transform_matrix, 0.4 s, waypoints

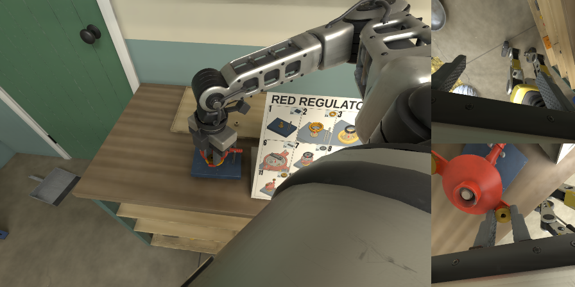R 331 -237 922, 0 0 -100, -100 -9 0, 23. L 292 278 1247, 0 0 -100, 0 -100 0, 110. Base. Head -41 51. Camera 98 -50 1343, 48 -41 -77, -65 -76 0
right matrix: 0.086 -0.996 0.001 0.331 -0.996 -0.086 -0.004 -0.237 0.004 0.000 -1.000 0.922; gripper: 0.023
left matrix: 1.000 0.000 0.000 0.292 0.000 -1.000 0.000 0.278 0.000 0.000 -1.000 1.247; gripper: 0.110
base: 0.000 0.000 0.000
head: -0.708 0.886

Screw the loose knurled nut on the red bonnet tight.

right matrix: -0.763 -0.647 0.001 0.330 -0.647 0.763 0.003 -0.236 -0.003 0.002 -1.000 0.922; gripper: 0.000
left matrix: 1.000 0.000 0.000 0.293 0.000 -1.000 0.000 0.278 0.000 0.000 -1.000 1.247
